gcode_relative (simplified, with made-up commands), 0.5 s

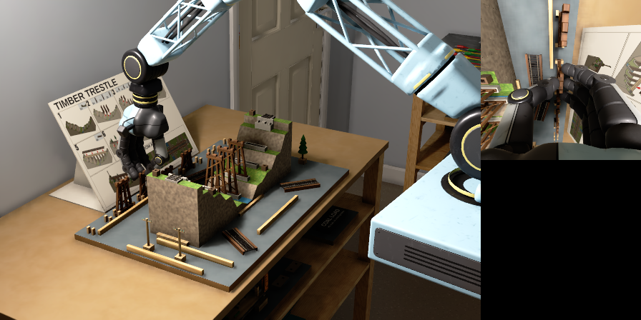R 868 89 96, 8 1 -100, 99 13 8, 4, tips 0 -14 176, 30 10 178, 0 14 179, -30 10 178. Base. Camera -278 1166 834, 56 -72 -42, -79 -61 -1

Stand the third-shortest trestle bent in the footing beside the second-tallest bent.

G91 G1 X-17.1 Y-1.9 Z42.4 A0.3 B-0.4 C-10.0 S0.0
